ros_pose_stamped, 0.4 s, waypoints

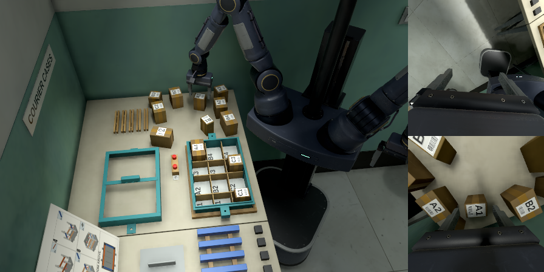R 102 -493 87, 0 0 -100, 32 -95 0, 78. L 288 332 311, 0 0 -100, 0 -100 0, 110. Base. Camera 1108 196 1135, -56 -37 -74, -55 84 0
right_pose: {position: {x: 0.1025, y: -0.4934, z: 0.0871}, orientation: {x: -0.986, y: -0.164, z: 0.000, w: 0.001}}
right_gripper: {position: 0.0780}
left_pose: {position: {x: 0.2879, y: 0.3323, z: 0.3109}, orientation: {x: -1.000, y: 0.000, z: 0.001, w: 0.000}}
left_gripper: {position: 0.1100}
base: {forward: 0.0000, left: 0.0000, turn_left: 0.000}

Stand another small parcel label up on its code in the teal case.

right_pose: {position: {x: 0.1024, y: -0.4935, z: 0.0696}, orientation: {x: -0.986, y: -0.168, z: 0.000, w: 0.001}}
left_pose: {position: {x: 0.2881, y: 0.3319, z: 0.3110}, orientation: {x: -1.000, y: 0.000, z: 0.000, w: 0.000}}
base: {forward: 0.0000, left: 0.0002, turn_left: 0.000}
